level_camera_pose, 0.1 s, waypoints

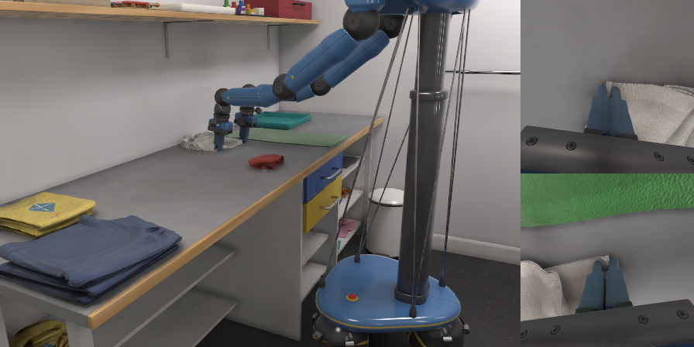R -87 458 2057, -15 99 7, 88 16 -45, 6. L -190 458 1902, -15 99 8, -88 -17 45, 4. Base. Camera 1273, -1 29 96, 100 2 0
R478615764485599507588516455006 L453614726485599508412483545004 B500500500

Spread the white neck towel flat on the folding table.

R478615764486599507588516455008 L453615726485599508412484545001 B500501500
